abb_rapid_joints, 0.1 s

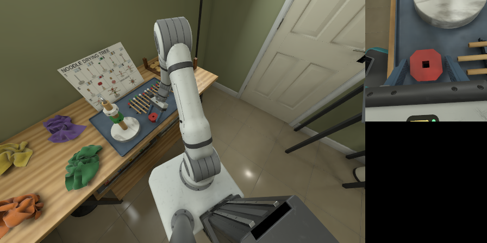R joints 9 40 114 43 59 27, 484 65 27, -24 62 -74, 93 36 0, 71. Torso joints 505. Base. Camera -14 117 673, 48 -26 -84, -47 -88 0
MoveAbsJ [8.9,39.8,113.9,42.7,58.7,26.8], vmax, fine, tool0;
g_MoveTo 70.7;
Set_torso [505.0];
Set_base [0.0,0.0,0.0];

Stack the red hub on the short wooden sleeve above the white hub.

MoveAbsJ [8.9,40.0,113.9,42.8,58.5,26.6], vmax, fine, tool0;
Set_base [0.1,0.0,0.0];
